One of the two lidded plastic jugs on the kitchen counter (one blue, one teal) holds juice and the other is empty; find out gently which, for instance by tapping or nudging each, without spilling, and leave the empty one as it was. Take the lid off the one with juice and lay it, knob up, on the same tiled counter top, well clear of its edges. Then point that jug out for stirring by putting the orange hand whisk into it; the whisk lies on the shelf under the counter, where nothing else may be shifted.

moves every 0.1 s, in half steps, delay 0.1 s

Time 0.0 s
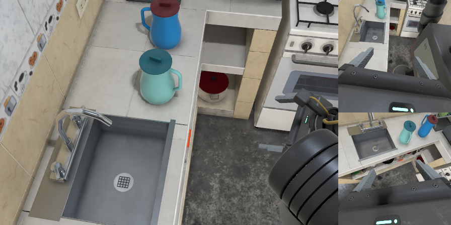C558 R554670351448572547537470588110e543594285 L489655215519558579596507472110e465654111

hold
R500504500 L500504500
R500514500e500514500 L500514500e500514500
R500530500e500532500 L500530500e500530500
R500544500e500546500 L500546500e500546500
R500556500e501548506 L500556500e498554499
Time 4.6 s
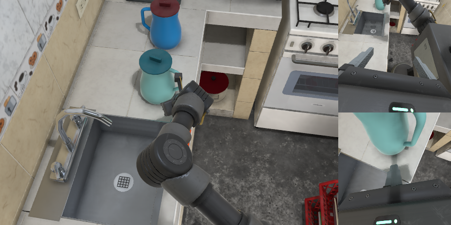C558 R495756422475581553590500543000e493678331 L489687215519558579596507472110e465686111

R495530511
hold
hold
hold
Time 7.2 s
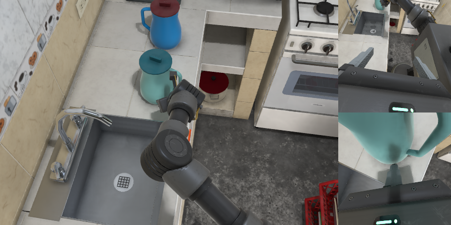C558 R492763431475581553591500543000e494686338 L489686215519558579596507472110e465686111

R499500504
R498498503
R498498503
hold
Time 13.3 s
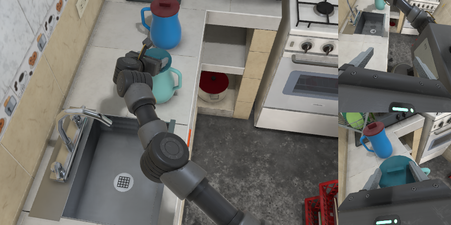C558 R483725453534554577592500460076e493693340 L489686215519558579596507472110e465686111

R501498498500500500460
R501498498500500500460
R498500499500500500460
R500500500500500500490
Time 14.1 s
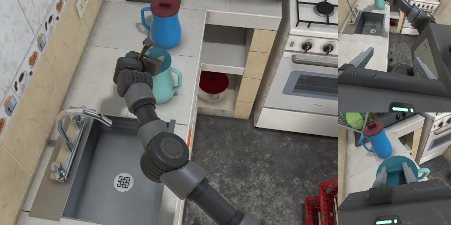C558 R483725453534554577591500460043e493693340 L489687215519558579596507472110e465686111

R457458503500476500500
R439480505500466500500
R428494508500460500500
R425500508502460501500
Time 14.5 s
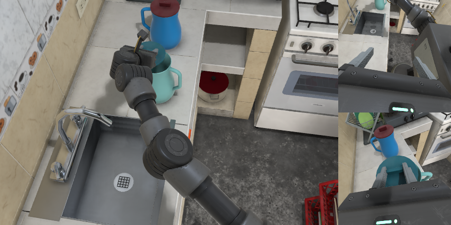C558 R476717454524554581596500472043e495689340 L490686215519558579596507472110e465686111

R426500507502458501500
R427500505499458502500
R428500503499458502500
R428500503500458500500
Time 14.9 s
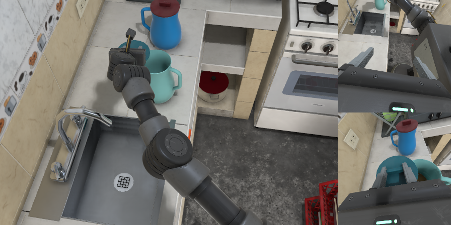C558 R462717455501554584600500498043e495689341 L489687215519558579596507472110e465686111

R427504505500458500500
R430520504500460500500
R436548503499464502500
R448578502499470502500
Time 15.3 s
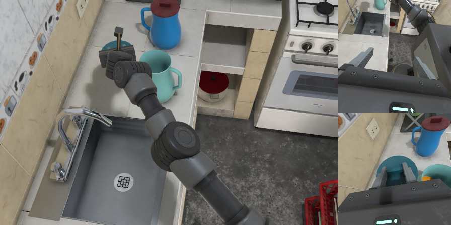C558 R448718456479554581597500525043e501692348 L489686215519558579596507472110e465686111

R469600504500482500500
R486616503500492500500
R496620499
R501618498
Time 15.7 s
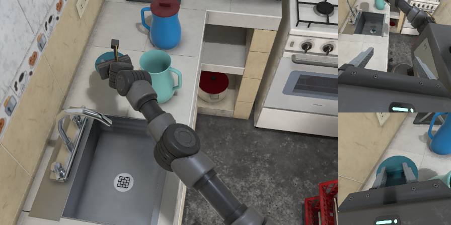C558 R440736456468554578592500539043e500702350 L489686215519558579596507472110e465686111

R501612498
R503600499
R503584499
R503564499
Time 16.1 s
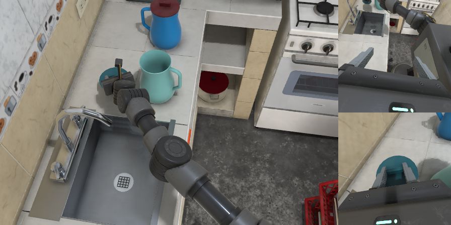C558 R440758456467554577592500539043e496715349 L489687215519558579596507472110e465686111

R500544500
R500526500
R500510500
R501502498500498500500
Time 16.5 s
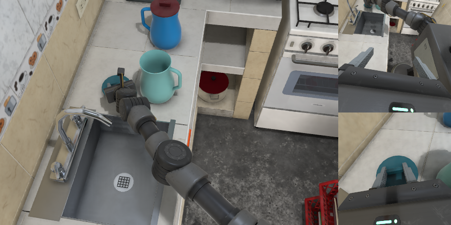C558 R440768456467554578592500539043e497721350 L489687215519558579596507472110e465686111

hold
hold
R500500500500500500515 L500490500
R500494500 L500480500
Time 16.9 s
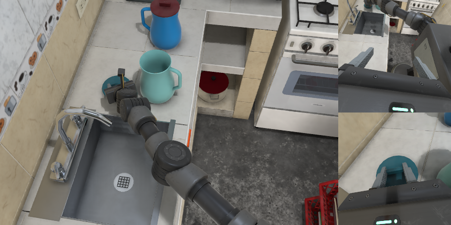C558 R440768456467554577592500539043e497721349 L489687215519558579596507472110e465686111

R500466500 L503474499
R501432498 L503474499
R502400497 L501472498
R502384494 L499472497
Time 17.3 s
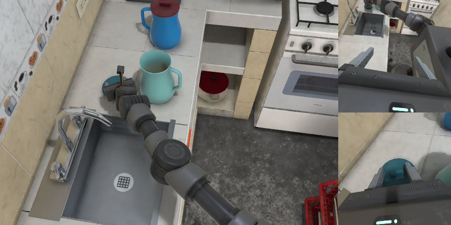C558 R440762456467554577592500539058e496717349 L490682215519558579596507472110e466683112

R502376494 L501474498
R503378495 L500478500
R509378494 L502484501
R516382494497502501500
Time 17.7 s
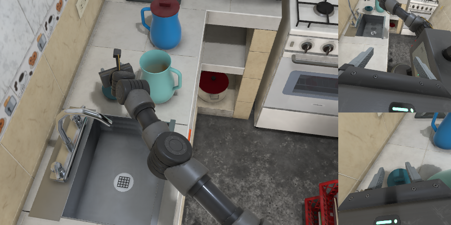C558 R441740455467554577592500539058e496703347 L489677215519558579596507472110e467680113

R538390489492502504500
R563408489488504507500
R589434484482506510500 L500500500
R608462485479508510500
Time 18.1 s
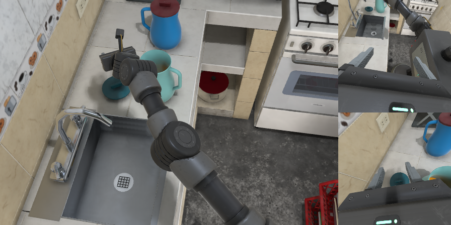C558 R447719453466556575592504538058e500688346 L490677215519558579596507472110e467679113

R618486484475508512500
R621500486475506512500
R621506486472506513500
R621508486472508513500
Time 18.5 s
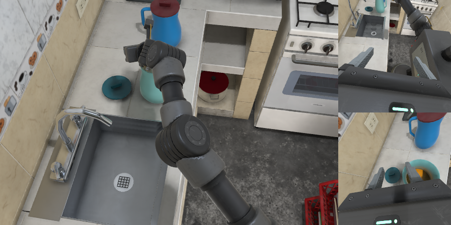C558 R469714450465564568593517532058e505674342 L489677215519558579596507472110e467679113

R621510486473508511500
R622512485473508511500e574458525
R620522485471508515500
R615532485470508516500
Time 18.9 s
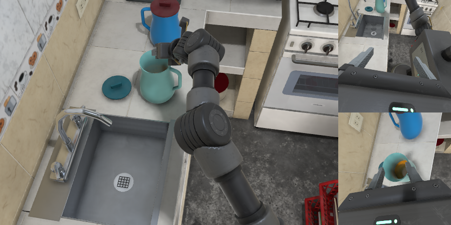C558 R492715448462572558593529524058e517666346 L489677215519558579596507472110e467679113

R610548486467510517500
R601562485465510517500
R590576487463510516500
R580586488463510516500
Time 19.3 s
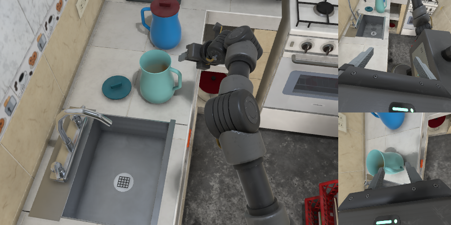C558 R514724445457578545589544510058e534663353 L490677215519558579596507472110e467679113

R570590488465510517500
R563586489467508517500
R549568491474506514500
R535548494482504510500
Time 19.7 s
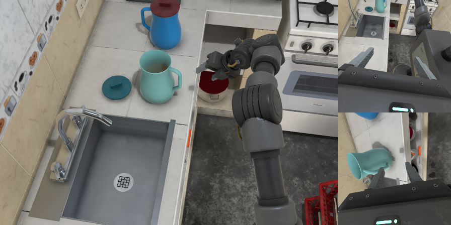C558 R528740442450581529584554493058e551671364 L490677215519558579596507472110e467679113

R519526496489504505500
hold
R499500497
hold
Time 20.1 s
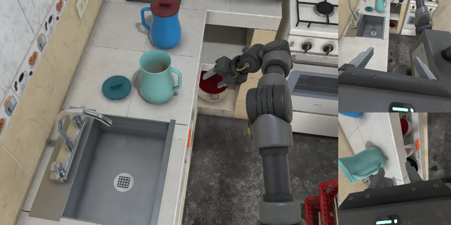C558 R532747442446581522581557486058e558676367 L490677215519558579596507472110e467679113

hold
R502502501
R500506500e500506500 L500506500e500506500
R500514500e500514500 L500514500e500514500
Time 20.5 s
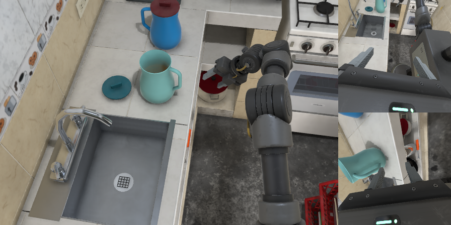C558 R532747442446581523581557486058e558676367 L490677215519558579596507472110e467679113

R498522499e501524498 L500524500e500524500
R500530500e501532498 L500532500e500532500
R500538500e500540500 L500538500e500540500
R500546500e500544500 L501544498e500546500
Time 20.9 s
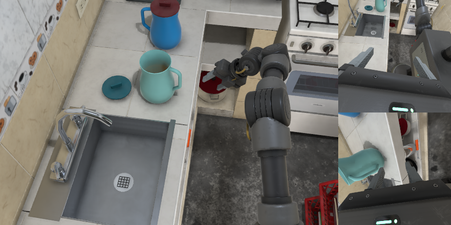C558 R532751442446581523581557486058e558681367 L490681215519558579596507472110e467683113

R500554500e499550502 L501552498e498552499
R500556500e499550502 L500558500e497554498
R500552500e499548502 L500552500e498550499
R501550498e499546502 L498550499e499548497
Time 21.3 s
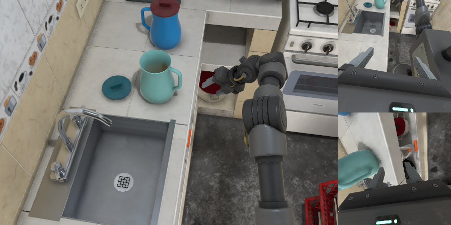C558 R532761442446581523581557486058e558690367 L490691215519558579596507472110e467693113

R501542498e498544499 L498542499e501544498
R501542498e500544500 L500544500e500544500
R500544500e500546500 L500544500e500544500
R500544500e500546500 L501544498e500546500
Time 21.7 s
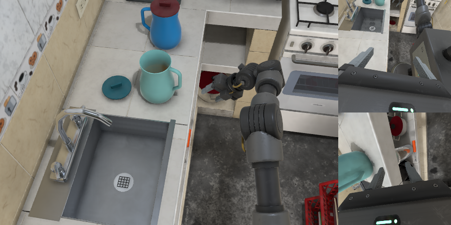C558 R532770442446581523581557486058e557698367 L489700215519558579596507472110e467702113

R500546500e500546500 L500546500e500546500
R500544500e501544498 L500544500e500546500
R500546500e500546500 L500548500e500548500
R500546500e500546500 L501546498e500546500
